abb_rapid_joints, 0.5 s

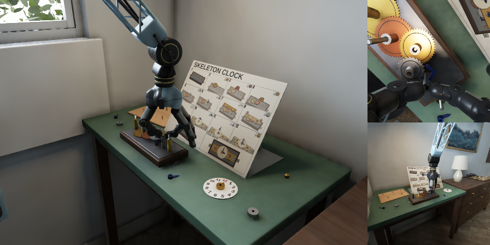R joints -8 33 -24 110 22 42 28, 662 -103 73, -1 4 -100, 54 -84 -4, 6, tips 0 -18 159, 30 95 176, 0 12 160, -30 96 175. Torso joints 459. Base. Camera 19 -659 494, 74 54 -40, 59 -80 0
MoveAbsJ [-7.9,33.3,-23.5,110.4,22.0,41.9,28.2], vmax, fine, tool0;
g_MoveTo 5.9;
Set_thumb [0.0,-17.7,158.7];
Set_index [30.3,95.4,176.0];
Set_middle [0.0,11.5,160.4];
Set_ring [-30.3,95.8,175.4];
Set_torso [459.4];
Set_base [0.0,0.0,0.0];

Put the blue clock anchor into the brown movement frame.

g_MoveTo 15.0;
Set_thumb [0.0,-22.4,158.8];
Set_index [30.3,105.9,170.0];
Set_middle [0.0,17.8,160.4];
Set_ring [-30.3,106.8,169.9];
Set_base [-0.1,0.0,0.0];
